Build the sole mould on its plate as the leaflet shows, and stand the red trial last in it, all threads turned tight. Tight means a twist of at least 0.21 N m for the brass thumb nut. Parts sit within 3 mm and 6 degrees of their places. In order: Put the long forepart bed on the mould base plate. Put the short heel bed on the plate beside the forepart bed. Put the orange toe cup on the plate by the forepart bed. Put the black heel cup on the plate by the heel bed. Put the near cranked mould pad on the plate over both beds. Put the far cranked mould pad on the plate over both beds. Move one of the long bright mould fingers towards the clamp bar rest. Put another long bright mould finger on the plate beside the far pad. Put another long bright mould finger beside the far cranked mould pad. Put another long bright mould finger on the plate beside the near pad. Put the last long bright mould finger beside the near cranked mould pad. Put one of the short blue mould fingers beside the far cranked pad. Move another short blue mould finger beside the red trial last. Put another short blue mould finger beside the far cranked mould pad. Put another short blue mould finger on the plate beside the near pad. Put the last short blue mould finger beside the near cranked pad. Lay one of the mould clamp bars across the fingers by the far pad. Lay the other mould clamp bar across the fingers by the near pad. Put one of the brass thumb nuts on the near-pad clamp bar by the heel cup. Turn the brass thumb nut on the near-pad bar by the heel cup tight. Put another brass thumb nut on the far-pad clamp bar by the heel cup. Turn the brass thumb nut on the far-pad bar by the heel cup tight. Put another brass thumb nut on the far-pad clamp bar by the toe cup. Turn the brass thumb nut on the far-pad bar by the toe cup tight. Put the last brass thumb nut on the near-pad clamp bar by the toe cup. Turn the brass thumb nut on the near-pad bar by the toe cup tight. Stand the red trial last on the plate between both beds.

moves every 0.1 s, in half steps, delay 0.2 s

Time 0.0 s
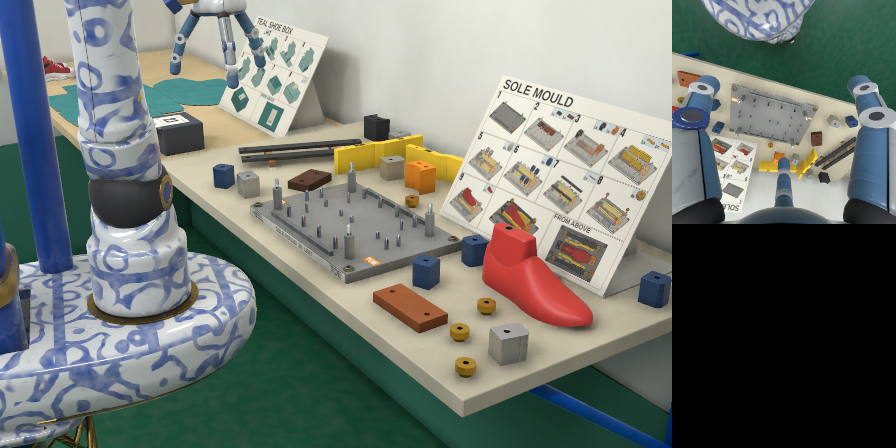C524 R454583590500600500470500595142t500418647i571541647m429541647e428526514

hold
R511504496500504500500t500506500i495497500m505497500
R528512491500512500500t500512500i490494500m510494500
R549520484500520500500t500511500i490494500m510494500
R567530477500526500500t500509499i491495499m509495499
R584538469500534500500t500506500i491495500m509495500
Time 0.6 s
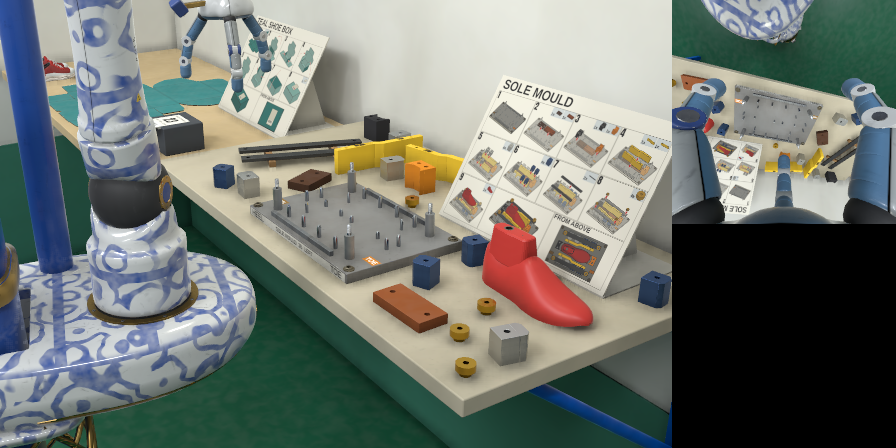C524 R460586588500600500479500598127t500429647i562536647m438536647e428526514

R595542463501540498500t500505500i490495500m510495500
R602546458501542498500t500506500i490494500m510494500
R603546456499542497500t500507500i496498500m504498500
R602546453499544497500t500508500i496498500m504498500
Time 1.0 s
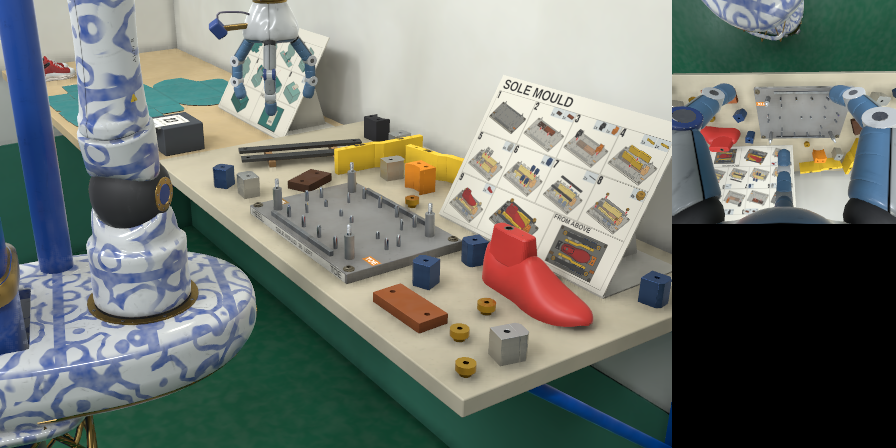C524 R480595581499600500507500600105t500436647i551530647m449530647e429526518

R602548449501544498500i500499500m500499500
R595546444501542498500t500505500i486492499m514492499
R586544444499540497500t500498500i499499500m501499500
R569536452499534497500t500501500i499499500m501499500
